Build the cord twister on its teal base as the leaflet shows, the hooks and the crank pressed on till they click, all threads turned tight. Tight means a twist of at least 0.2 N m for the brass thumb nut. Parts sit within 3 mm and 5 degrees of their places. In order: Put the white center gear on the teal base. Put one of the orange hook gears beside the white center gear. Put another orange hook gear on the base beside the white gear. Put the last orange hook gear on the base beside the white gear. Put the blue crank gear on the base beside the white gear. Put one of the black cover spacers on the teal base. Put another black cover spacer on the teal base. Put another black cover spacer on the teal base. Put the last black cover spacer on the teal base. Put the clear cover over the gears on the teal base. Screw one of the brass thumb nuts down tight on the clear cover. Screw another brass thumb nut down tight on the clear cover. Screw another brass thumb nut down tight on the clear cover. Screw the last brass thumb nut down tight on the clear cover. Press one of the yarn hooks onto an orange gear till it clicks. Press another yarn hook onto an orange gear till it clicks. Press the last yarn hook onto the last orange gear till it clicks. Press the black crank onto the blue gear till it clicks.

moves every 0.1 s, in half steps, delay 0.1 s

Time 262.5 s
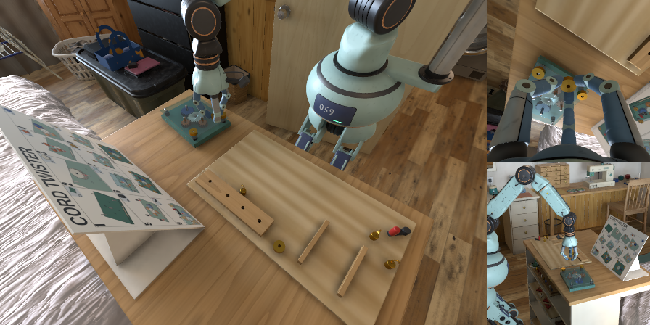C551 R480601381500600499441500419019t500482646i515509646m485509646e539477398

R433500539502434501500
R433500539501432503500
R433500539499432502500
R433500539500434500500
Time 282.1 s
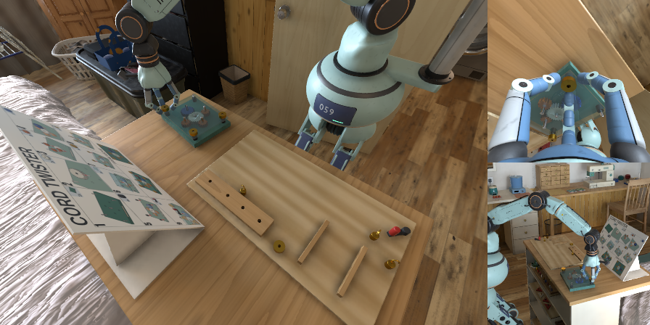C551 R438611404500600500537500593032t500476647i520512647m479512647e514505410

R500500500501382498500
R500500500500382500500
R500500500500382500500
R499500502502382501500
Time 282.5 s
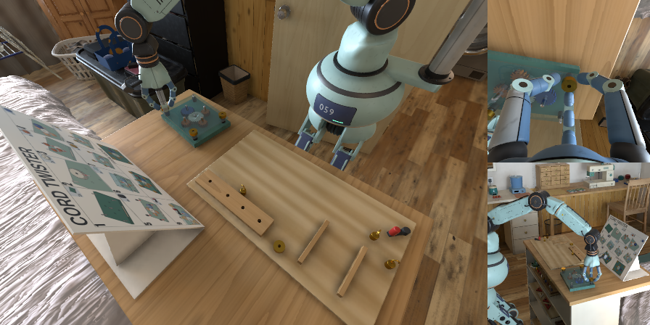C551 R438611404500600500441500581032t500476647i520512647m479512647e514505410

R500500500502382501500
R500500500500382500500
R500500500500382500500
R500500500500384500500
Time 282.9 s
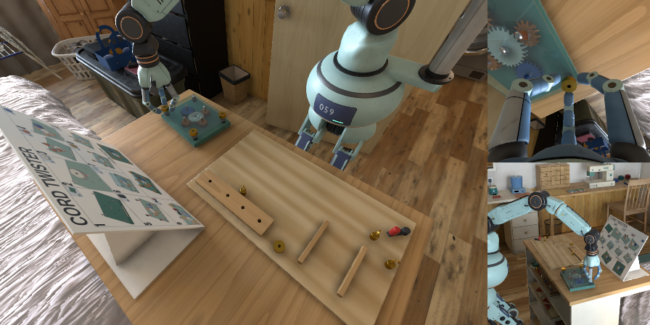C551 R438611404500600500400500504032t500476647i520512647m479512647e514505410

R500500500502382501500
R500500500502380501500
R500500500502382501500
R500500500501382498500
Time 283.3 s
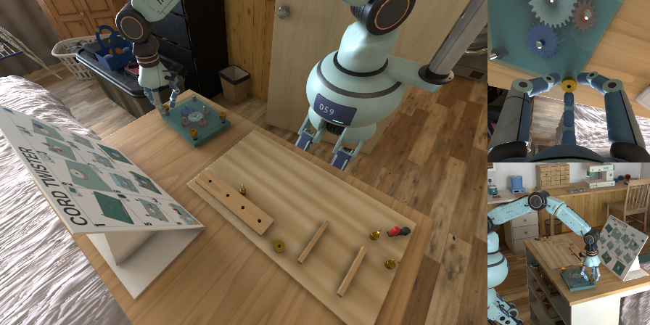C551 R438611404499600500434500425032t500476647i520512647m479512647e514505410

R500500500501382498500
R500500500502382501500
R500500500501382503500
R500500500500380500500
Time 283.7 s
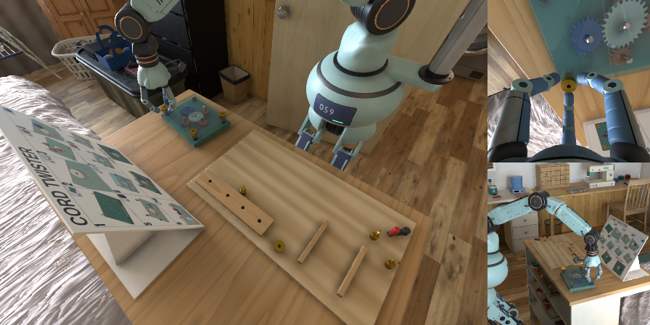C551 R438611404500600500506500400032t500476647i520512647m479512647e514505410

R500500500500380500500
R500500500502382501500t500506500i495497500m505497500
R500500500502382501500
R500500500500408500500t500506500i495497500m505497500
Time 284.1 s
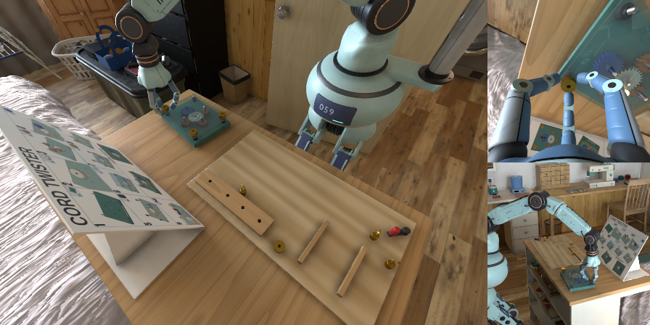C551 R438611404500600500582500443030t500477647i520511647m480512647e514505410

R500500500500456500500i495497500m505497500
Rt500502499i498499499m502499499
Rt500505498i495497497m506497497
Rt500509496i491494494m510495494
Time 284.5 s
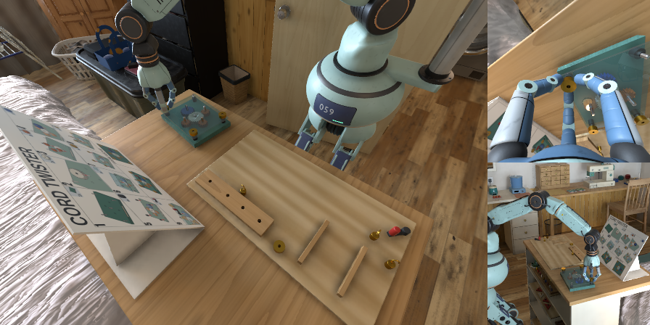C551 R438611404500600500598500481022t500481647i516510648m483509648e514505410

R501500498500528500500t500511495i488493493m513493493
R501500498500574500500i488494494
R501498498500606500500m511493494
R501498498498616499500
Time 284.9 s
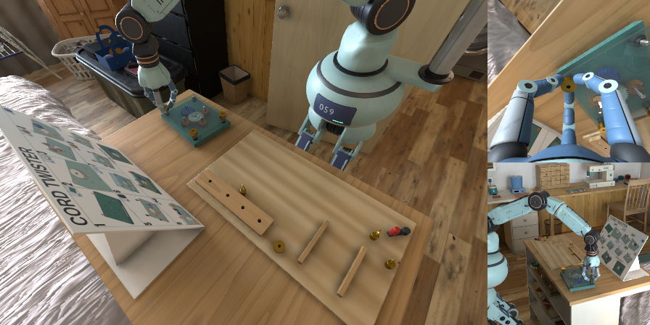C551 R438612404500600500585500447019t500482647i516508646m485510646e514505410

R500498500498620499500
R500498500500618500500
R499498497500618500500
R499498497498620499500
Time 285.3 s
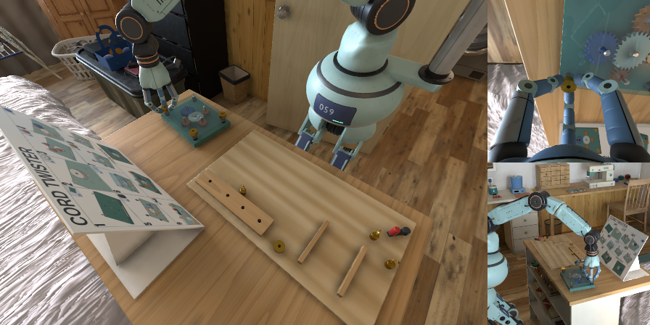C551 R438612404500600500512500401019t500482647i516508646m485510646e514505410

R500498500498620499500i487496495m510492495
R500498500500620500500
R498498499500618500500
R498498499500618500500
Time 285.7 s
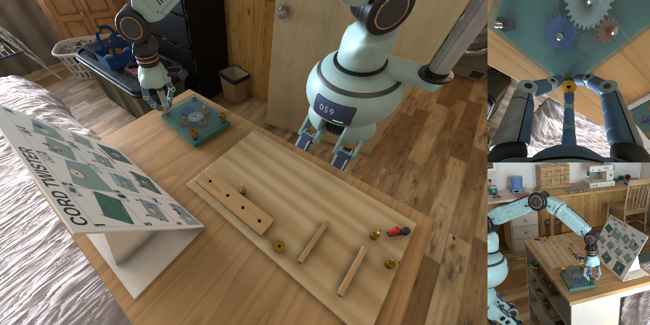C551 R439612404500600500430500429020t500482647i515508647m484509647e514505410

R498498499500620500500
R500498500499620502500
R499498502499618502500
R499498502498616499500i488496494m512492493
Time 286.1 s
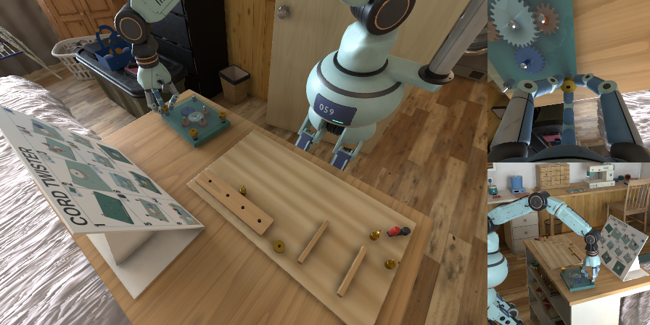C551 R438612404500600500401500511020t500483647i515509647m484509647e514505410

R499498502498616499500
R499498502500620500500
R502498501500620500500
R502498501500620500500
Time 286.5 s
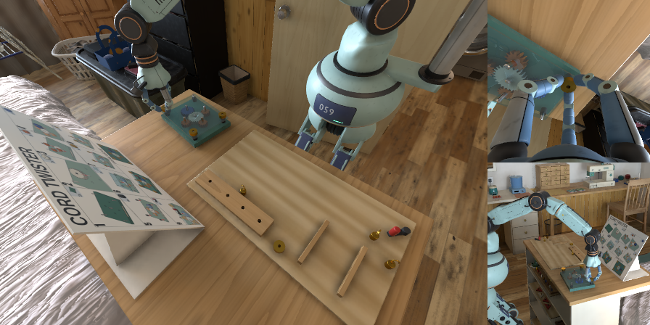C551 R438612404500600500446500584019t500482647i515509647m484509647e514506410

R502498501500618500500
R502498501500616500500
R502498501499618502500
R502498501499620502500
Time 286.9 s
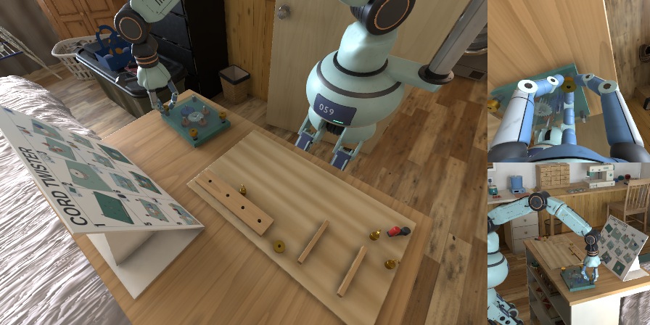C551 R438612404500600500532500595019t500483647i515509647m484509647e514505410

R502498501498618499500t500505498i494498497m506496497
R501498498498618499500t500501500i500500501m500500501
R501498498500590500500t500498500i502501500m498501500
R501498498500544500500t500496500i503502500m496502500
